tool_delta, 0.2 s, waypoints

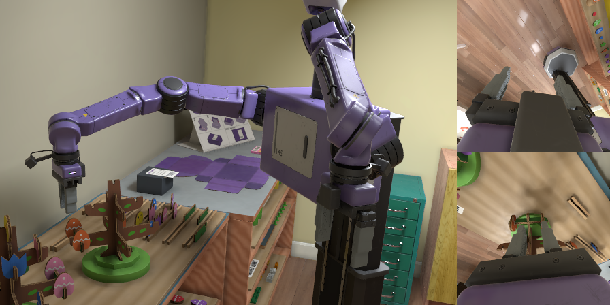R -396 574 1412, 3 100 1, -56 0 83, 32. L 219 411 897, 0 100 0, -44 0 90, 94. Base. Camera 1560, 2 27 96, 100 -6 0

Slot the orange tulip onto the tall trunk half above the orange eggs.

R472560515500501478500 L501501499500500500500
